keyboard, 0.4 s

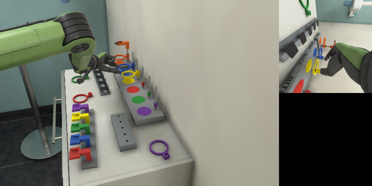R -105 491 972, 82 52 26, -23 -11 97, 19, tips 15 23 124, 16 72 126, 6 43 73, -10 40 65. Base. Camera 602, 0 54 84, 100 0 0

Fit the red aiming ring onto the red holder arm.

> a84 f10 s40 k9 q9 l7 middle 0 0 1 ring 0 0 1
